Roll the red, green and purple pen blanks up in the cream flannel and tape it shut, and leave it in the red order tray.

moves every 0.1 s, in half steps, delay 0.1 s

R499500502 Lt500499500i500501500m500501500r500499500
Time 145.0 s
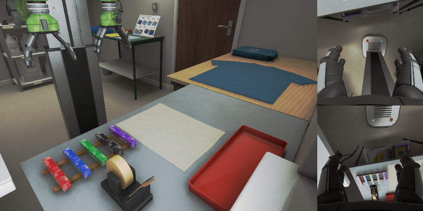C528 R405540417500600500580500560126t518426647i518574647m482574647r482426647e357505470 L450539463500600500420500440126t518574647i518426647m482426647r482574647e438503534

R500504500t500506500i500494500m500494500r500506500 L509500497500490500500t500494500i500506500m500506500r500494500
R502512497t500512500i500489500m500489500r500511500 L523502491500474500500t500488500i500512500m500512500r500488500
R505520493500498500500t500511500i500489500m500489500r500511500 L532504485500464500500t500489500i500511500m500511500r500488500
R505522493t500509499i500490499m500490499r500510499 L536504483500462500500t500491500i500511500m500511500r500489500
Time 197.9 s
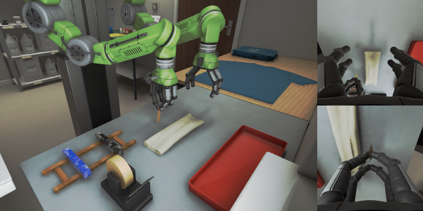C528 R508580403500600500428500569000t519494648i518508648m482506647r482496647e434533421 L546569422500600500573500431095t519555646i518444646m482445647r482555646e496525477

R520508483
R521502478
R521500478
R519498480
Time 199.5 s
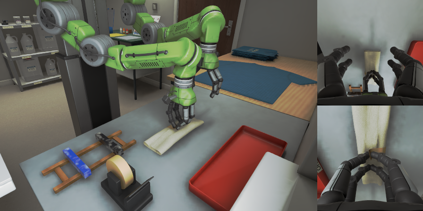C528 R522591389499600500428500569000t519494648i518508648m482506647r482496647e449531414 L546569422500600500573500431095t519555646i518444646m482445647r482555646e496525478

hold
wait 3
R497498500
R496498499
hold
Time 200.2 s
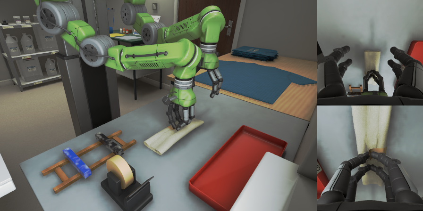C528 R522591389500600500428500569000t519494648i518508648m482506647r482496647e449531414 L546569422500600500573500431095t519555646i518444646m482445647r482555646e496525478

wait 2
Rt500517490i500475486m500478487r500523486
Rt500505495i500489493m500492494r500508493
Rt500490499i500506498m500509499r500491499
Rt500486500i500512500m500514500r500484500
Rt500485501i500515501
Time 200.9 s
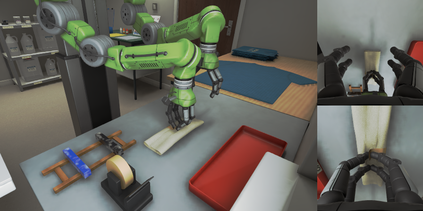C528 R522591389500600500428500569009t519486646i518512646m482512646r482489646e449531414 L546569422500600500573500431095t519555646i518444646m482445647r482555646e496525478

hold
Rt500498500i500504500
hold
R503496497499500496500i500499500
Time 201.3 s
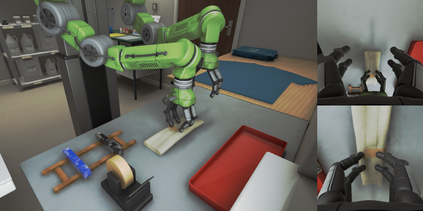C528 R522591389500600500428500569027t519479647i518522647m482520647r482480647e449531414 L546569422500600500573500431095t519555646i518444646m482445647r482555646e496525478

R508492491493500490500
R514492486493500490500
R521496481
R519504480499500499500
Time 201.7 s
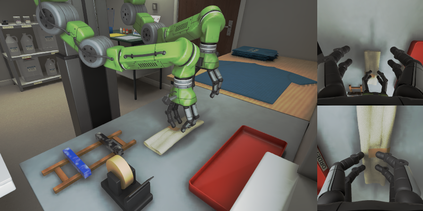C528 R524590387505600496428506569026t519479647i518521647m482520647r482480647e449531414 L546569422500600500573500431095t519555646i518444646m482445647r482555646e496525478

R511514488
R503516497
hold
R496500501
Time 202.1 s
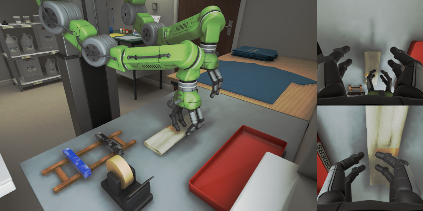C528 R527591385505600496428507569025t519479647i518520646m482520646r482480647e451530413 L546569422500600500573500431095t519555646i518444646m482445647r482555646e496525478

R494488503m500501500
R490480507
R483478514
R476484522
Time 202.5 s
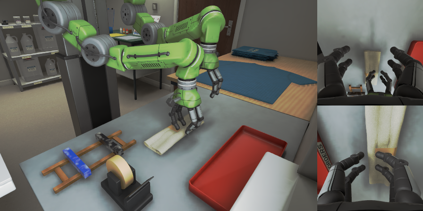C528 R525588386505600496428507569026t519479647i518521647m482521646r482480647e449531414 L546570422500600500573500431095t519555646i518444646m482445647r482555646e496525478

R471492527
R472500526
R478510520
R485518513
